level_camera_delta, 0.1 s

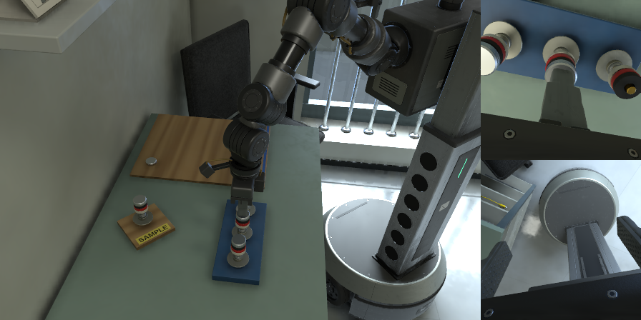R 421 542 1392, 0 100 0, 85 0 53, 110. L 24 723 689, 0 100 0, 12 0 99, 0. Base. Camera 1616, 2 64 77, 100 -2 0

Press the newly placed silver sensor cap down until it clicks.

R499499499500500500500 L494467506500497500540 B500500500
